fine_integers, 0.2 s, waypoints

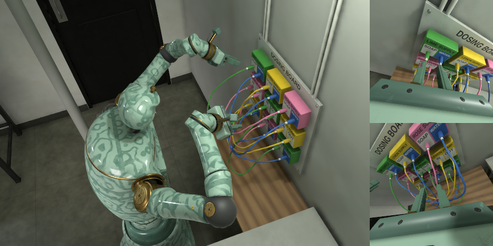R 452 -88 486, 74 30 -60, 3 -91 -42, 27. L 558 192 524, 80 -8 -59, 7 -97 22, 27. Camera 156 -826 1423, 9 65 -76, 96 -27 -11
45228,-8783,48602,-24919,1989,-11102,2723,55806,19207,52433,26505,2403,13292,2724

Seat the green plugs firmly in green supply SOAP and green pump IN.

45805,-3791,48360,-25029,1569,-11054,2723,56272,19805,52077,26532,2402,13320,2724
